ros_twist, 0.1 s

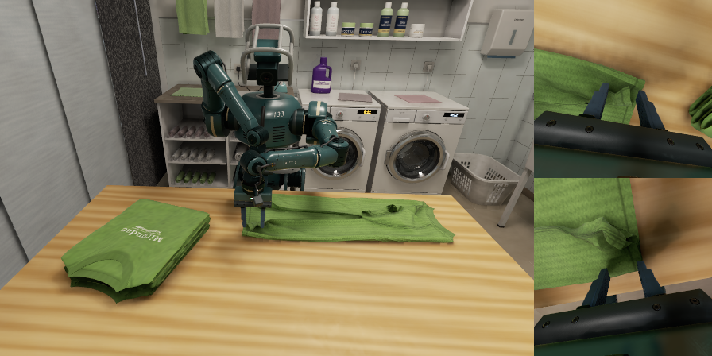R 332 16 47, 0 0 -100, 14 -99 0, 45. L 546 47 46, 0 0 -100, 13 -99 0, 45. Base. Camera 1320 216 621, -87 -14 -46, -17 99 2

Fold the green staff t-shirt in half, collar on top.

right_twist: {linear: {x: 0.000, y: 0.001, z: -0.021}, angular: {x: 0.00, y: 0.00, z: 0.00}}
right_gripper: {position: 0.045}
left_twist: {linear: {x: -0.002, y: -0.004, z: -0.023}, angular: {x: 0.00, y: 0.00, z: 0.00}}
left_gripper: {position: 0.045}
cmd_vel: {linear: {x: 0.000, y: 0.000}, angular: {z: 0.00}}
